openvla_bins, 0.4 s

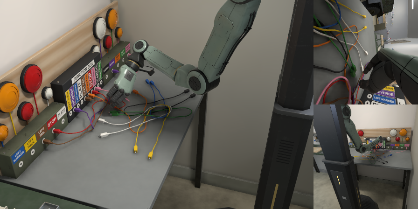R -192 -11 1552, -64 65 41, 0 53 -85, 10, tips 20 35 149, 21 77 150, 8 52 90, -13 49 80. Base. Camera 880, -1 -84 -54

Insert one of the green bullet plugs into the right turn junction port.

114 149 145 128 136 133 22 128 128 128 128 128 128 128 128 128 128 128 128 128 128 128
